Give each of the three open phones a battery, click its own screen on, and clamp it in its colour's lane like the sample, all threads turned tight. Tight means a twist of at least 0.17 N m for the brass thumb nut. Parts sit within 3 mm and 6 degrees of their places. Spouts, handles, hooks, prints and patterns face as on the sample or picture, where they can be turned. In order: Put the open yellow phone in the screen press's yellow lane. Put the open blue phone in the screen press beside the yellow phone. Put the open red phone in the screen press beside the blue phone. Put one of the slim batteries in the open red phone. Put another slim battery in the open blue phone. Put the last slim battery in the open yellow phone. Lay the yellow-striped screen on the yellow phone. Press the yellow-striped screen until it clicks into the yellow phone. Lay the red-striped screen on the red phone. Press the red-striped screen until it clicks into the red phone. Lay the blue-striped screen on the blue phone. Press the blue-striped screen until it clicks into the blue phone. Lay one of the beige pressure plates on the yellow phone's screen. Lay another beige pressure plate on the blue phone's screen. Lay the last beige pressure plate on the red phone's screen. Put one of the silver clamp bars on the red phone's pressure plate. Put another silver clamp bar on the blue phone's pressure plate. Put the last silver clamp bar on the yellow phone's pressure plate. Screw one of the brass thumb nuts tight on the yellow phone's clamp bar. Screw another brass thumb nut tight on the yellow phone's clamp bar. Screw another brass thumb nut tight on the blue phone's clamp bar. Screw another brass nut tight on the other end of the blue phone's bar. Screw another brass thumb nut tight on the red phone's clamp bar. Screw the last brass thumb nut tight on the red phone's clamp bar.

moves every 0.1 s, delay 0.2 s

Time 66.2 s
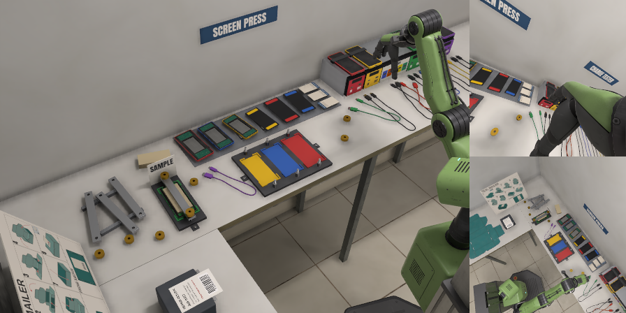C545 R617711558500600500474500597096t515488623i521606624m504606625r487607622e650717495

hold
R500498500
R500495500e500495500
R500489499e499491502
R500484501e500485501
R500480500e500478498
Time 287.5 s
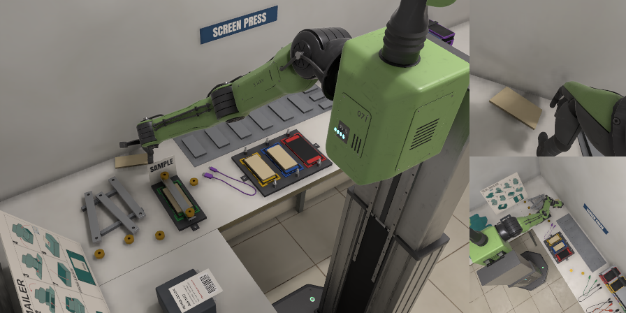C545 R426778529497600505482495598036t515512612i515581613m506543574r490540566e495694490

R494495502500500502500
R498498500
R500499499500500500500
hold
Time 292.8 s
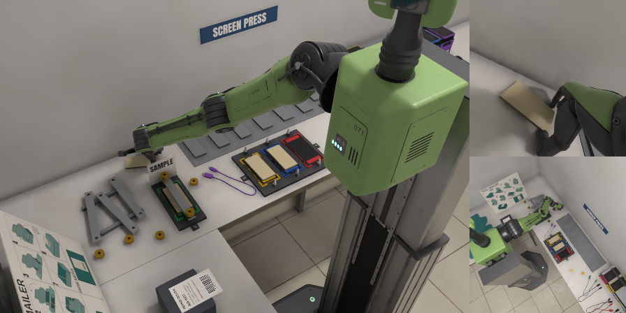C545 R429785529512599504485498599033t515514611i516580612m506544566r490542558e489699486

R481493496498499508500i500501500m500500506r500499506
R483496497498499508500t500499500i500501500m500500505r500499505
R486499498499499508500
R492500498499499505500m500500502
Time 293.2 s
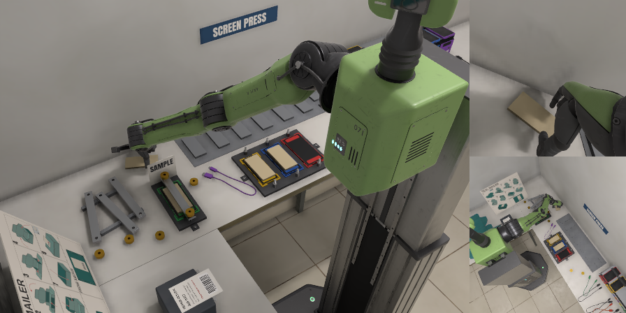C545 R423781528506600502484499599034t515513612i515581613m506543570r490541563e487697485

R497500499500500502500
Rm500500501
hold
hold
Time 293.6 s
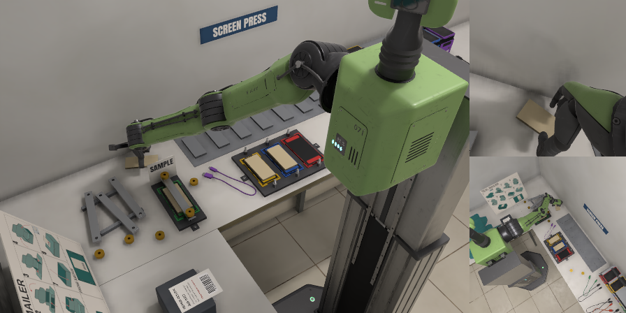C545 R418781527498600501483499599035t516512612i515581613m506544573r490540566e487697485

R500499501500502500500
R500497501499505500500
R500495501500504499500
R500494500
R500494500502500499500
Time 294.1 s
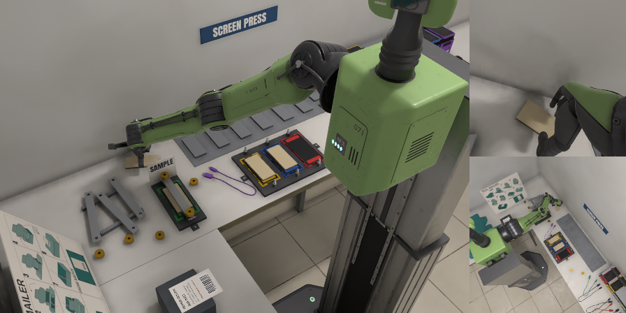C545 R418780527498600501485499599035t516512612i515581613m506544574r490540566e486696485

R501495500
hold
R499499500
hold
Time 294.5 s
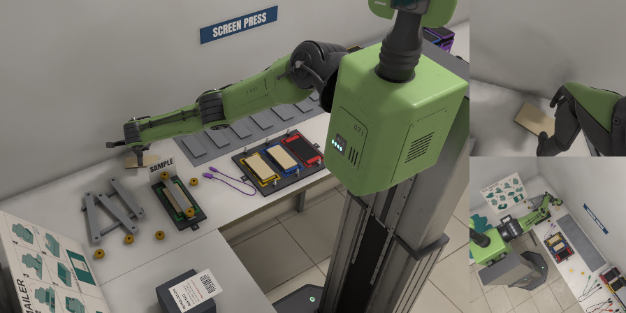C545 R418778527499600502488498599035t515512612i515581613m506544574r490540566e487696486

hold
hold
R500503500e500504500
R500511500e500511500
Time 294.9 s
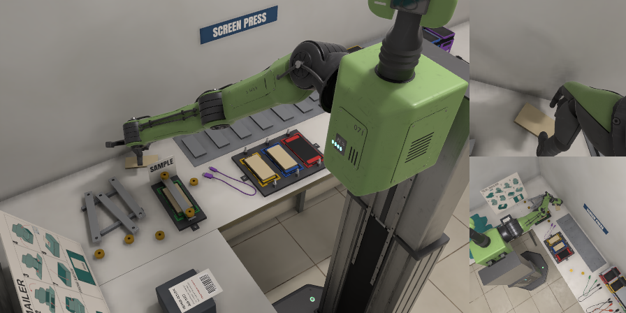C545 R418778527500600502488498599035t515512612i515581613m506544574r490540566e487696486

R500517500e499517500
R500518500e499518500
R499512499e499513500
R500505499e500506500
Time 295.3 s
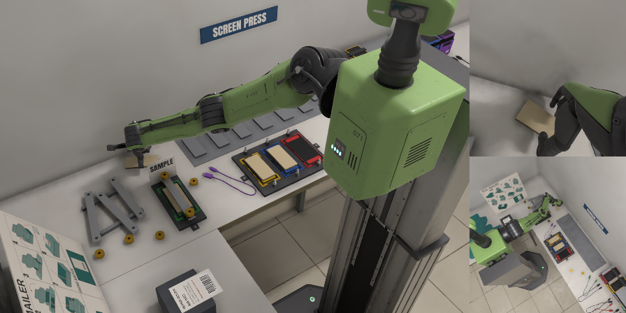C545 R419781528499600502488498599035t515512612i515581613m506544574r490540566e487700486

hold
R501500500t500499500
hold
hold
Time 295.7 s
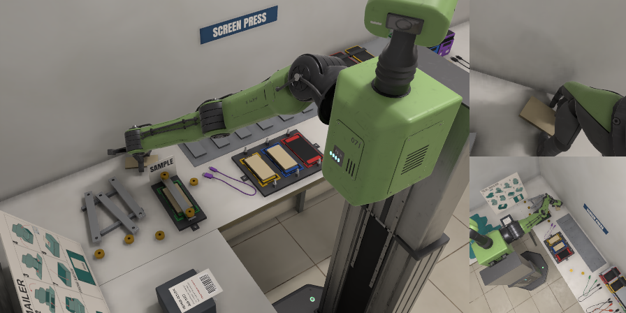C545 R418785527499600502488498599035t515512612i515581613m506544574r490540566e487704486

hold
Rt500501499i500500499
R500501500t500502500i500498500m500500499r500500499
R500502500m500500498r500501498
R500502500500500501500t500502500i500499500m500500497
R501503500r500501498
Rm500500498
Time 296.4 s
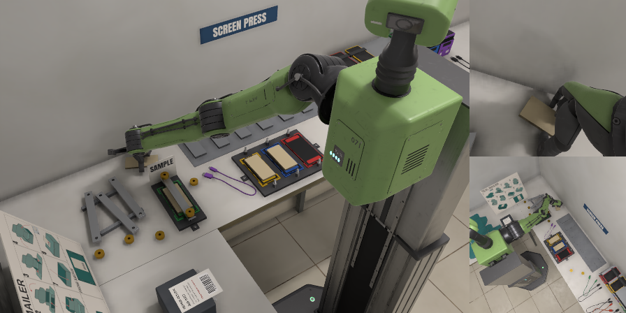C545 R418786527499600502487498599034t515513611i516580613m506544573r490540565e486704486

hold
hold
Ri500499500
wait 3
R501503501500500500500t501504500i500497499m500500499r500500499
Rt501505500i500495499m500500497r500500497
R501504500
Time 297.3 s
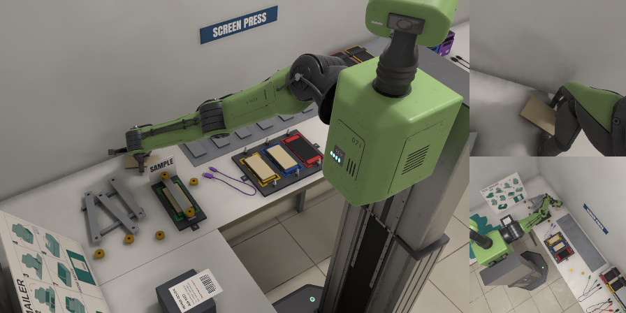C545 R418786527498600501487498599034t514513611i515580612m506544570r490541563e486704486

R502504500500500501500t501505499m500500497r500500497
R502504501m500500497r500501497
R502504501m500500497
Ri500498499m500500497r500501498
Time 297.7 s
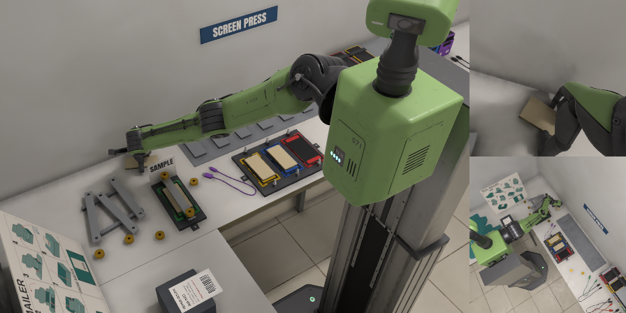C545 R418786527497600501488499599031t514515610i515577611m506544567r490541559e486704485

Rm500501498r499501498
hold
hold
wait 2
R502502501500500499500
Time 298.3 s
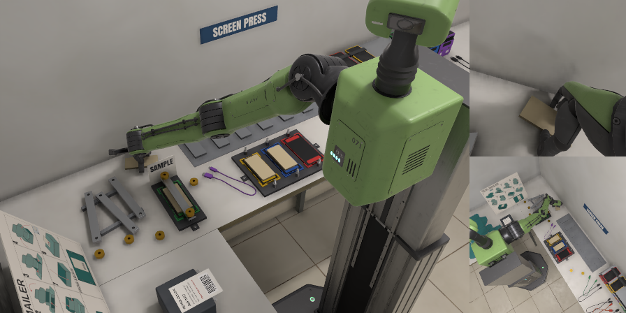C545 R418786527497600501488499599031t514515609i516577610m506545563r489543556e486704485

hold
R501501501501500499500
R502499500501500499500
R501498501501500498500
R501497501500500498500t501503499i501497499m500500499
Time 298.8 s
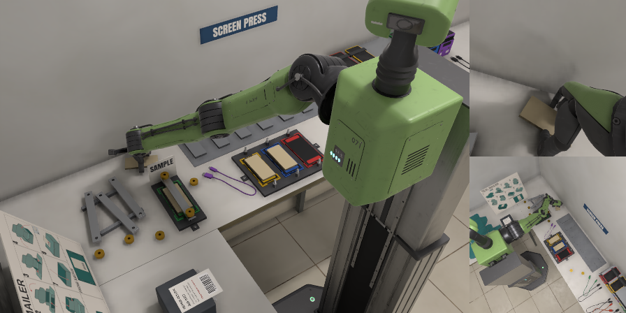C545 R418786527498600501487499599031t515516609i516577611m506545563r489543556e486704485

R500496500500501498500
R500495499
R500494500501500498500t500503499
R500495500
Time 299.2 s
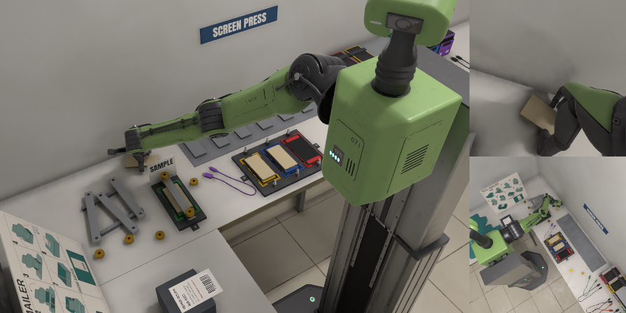C545 R418786528500600501488499599030t515516609i516578611m506545563r489543556e486703485

R500496500500500499500
R500497499500500499500
hold
R500499500
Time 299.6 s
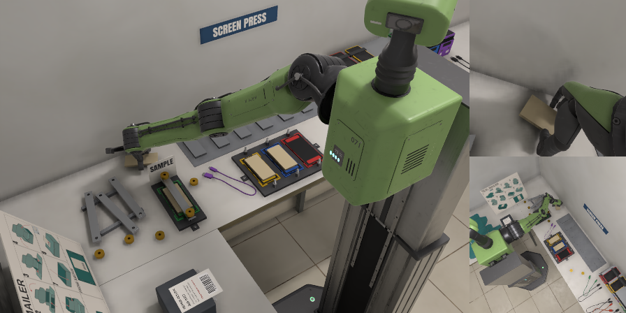C545 R418784528503600502488498599030t516516609i516578610m506545563r489543556e486703486

R500499500
hold
hold
R500496499501500499500
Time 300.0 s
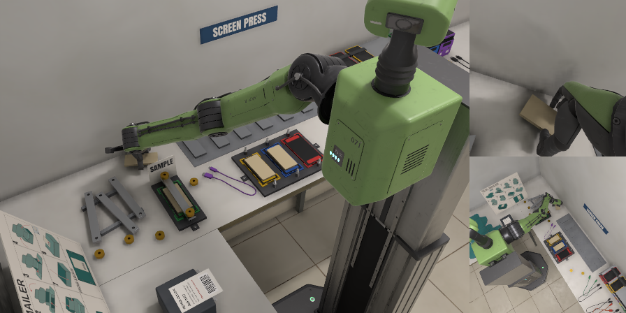C545 R418783528503600502488498599030t516516609i516578610m506545563r489543556e485703486

R499490498502498499500
R497482496505494499500
R496476492506490500500
R496473489507487501500
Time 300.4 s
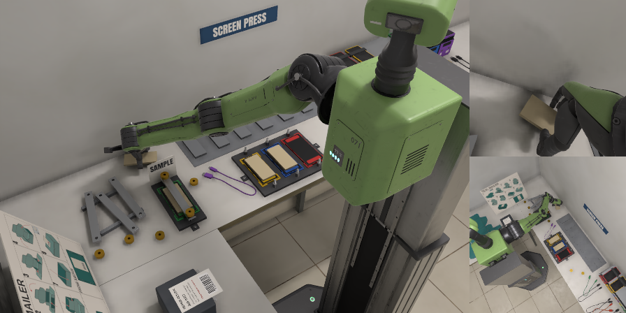C545 R418782527504600503488497599030t516516609i516578610m506545563r489543556e486703487

R497472488507485501500
R499472487507485502500
R500473486506485502500
R502475484506484502500
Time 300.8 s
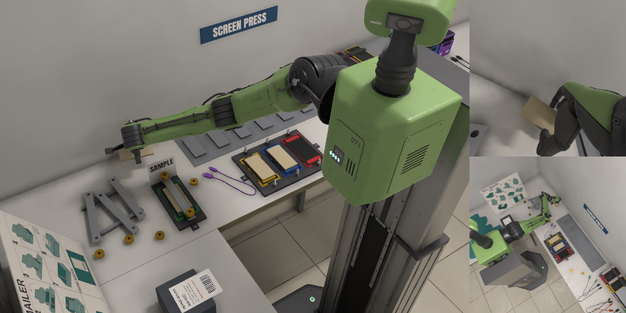C545 R416770524502599515469486594030t516516609i516578610m506545563r489543556e496705496

R504476484506484503500
R507479483505484503500
R509483482505484502500
R511488481504484501500
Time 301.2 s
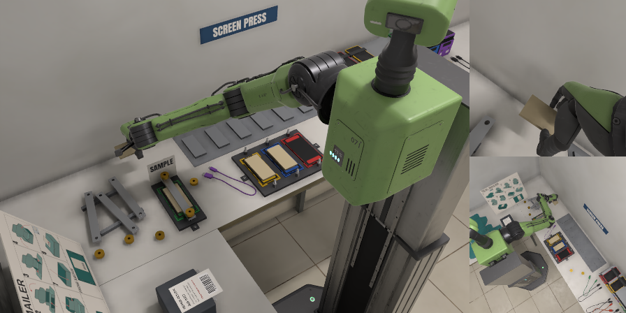C545 R417758518493597524448476582030t515516609i516578610m506545563r489543556e504702506

R513492480503484500500t499503500i500496499
R515497480502484499500
R516500481501484498500
R514502484501487498500
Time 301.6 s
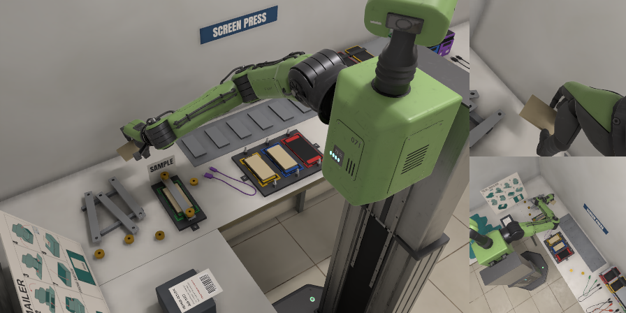C545 R421752511486595528432470567030t515516609i516578610m506545563r489543556e510696516

R510503489500491498500
R505503494500495499500
hold
hold
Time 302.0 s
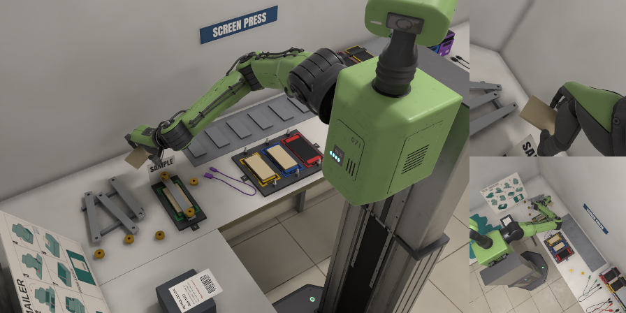C545 R427752503482595526418471550030t514516609i516577610m506545563r489543556e513690521

hold
hold
B495500500
B486500500
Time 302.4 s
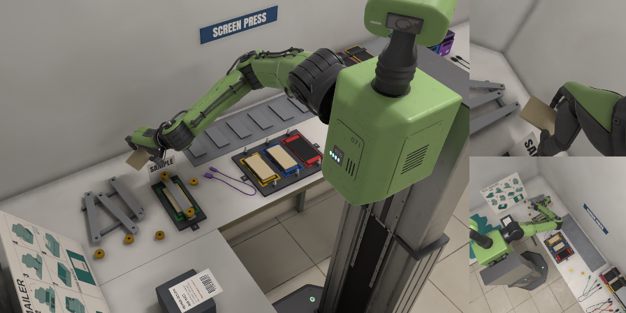C545 R428752503482595526417471548030t514516609i516577610m506545563r489543556e513689522

R502499500 B476500500
B467500500
B458500500
B451500501
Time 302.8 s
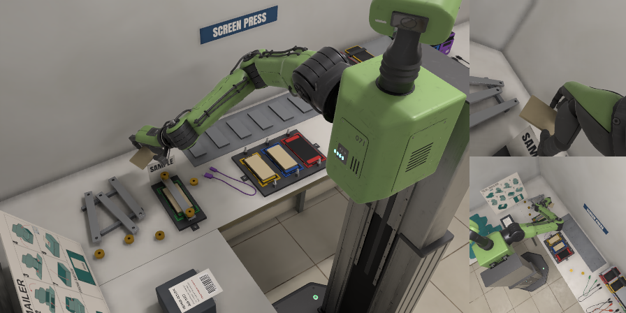C545 R432753505483595526417472548030t514516609i516577610m506545563r489543556e518690524

B445500501
B440500501
B435500500
B434500500
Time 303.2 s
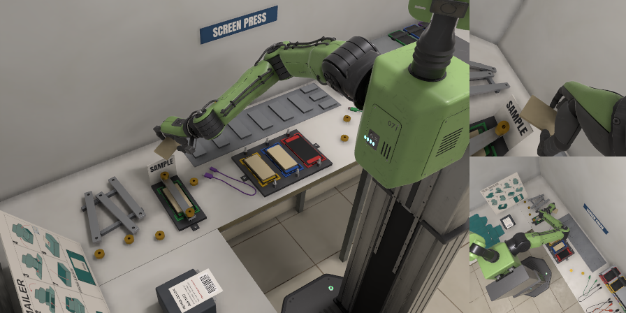C545 R450753515482595526417471548030t514516609i516577610m506545563r489543556e536690535

B433500501
B434500501
B435500501
B439500500
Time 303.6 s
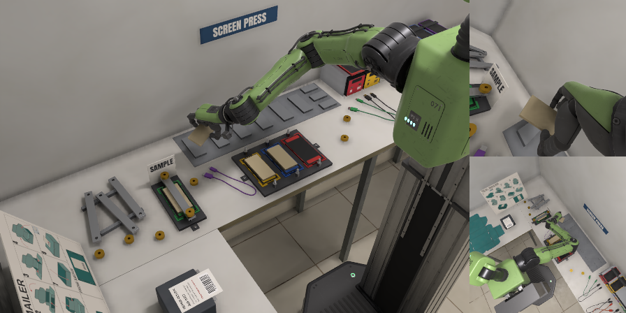C545 R476752530482595526417471548030t514516609i516577610m506545563r489543556e561690549

B443500500
B450500500
B457500501
B466500501
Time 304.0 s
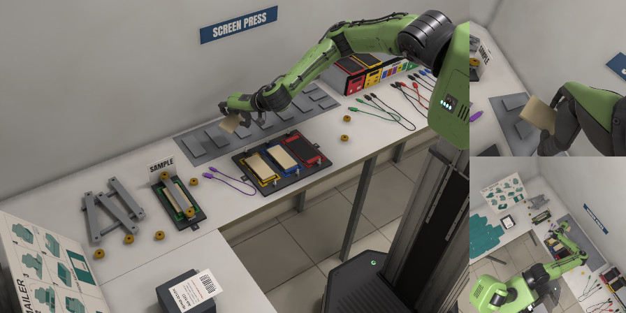C545 R499752544482595525417471548030t514516609i516577610m506545563r489543556e584689563

B475500500
B485500500
B494500500
hold
